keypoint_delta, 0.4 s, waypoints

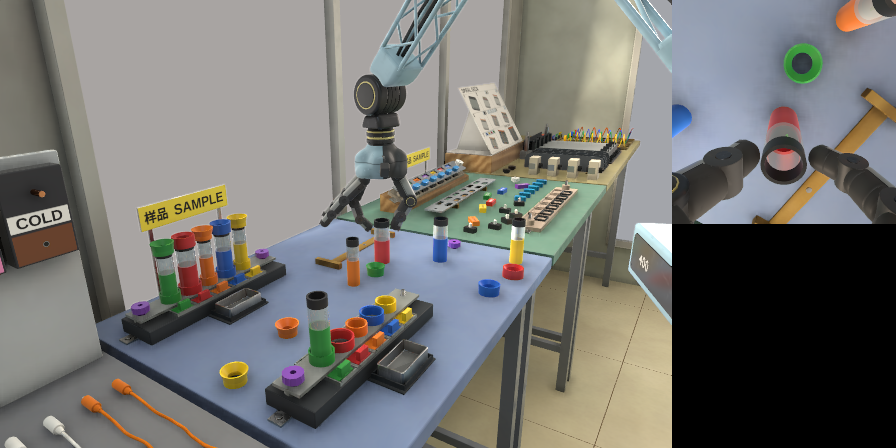R 89 329 1019, 0 100 1, -100 0 6, 39, tips 0 -32 176, 30 125 157, 0 31 178, -30 125 157. Base. Camera 426, -1 31 95, 100 4 0

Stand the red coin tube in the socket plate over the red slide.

R500500500477501501522501499t500507500i500500500m500493500r500500500 B500500500
